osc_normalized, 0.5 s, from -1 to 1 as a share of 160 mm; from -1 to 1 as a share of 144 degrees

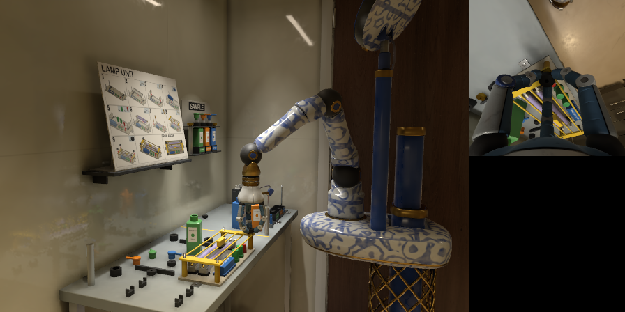R 345 345 80, 0 0 -100, -48 88 0, 20, tips 0 -18 146, 16 7 146, -15 10 146. Base. Camera -34 1514 430, 35 -93 -8, -94 -35 0

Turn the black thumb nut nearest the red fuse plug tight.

[-0.001, 0.000, -0.002, -0.003, 0.000, -0.427, 0.93, 0.000, 0.000, 0.000, -0.006, 0.014, 0.001, 0.000, 0.000, 0.000, 0.000, 0.000, 0.000]
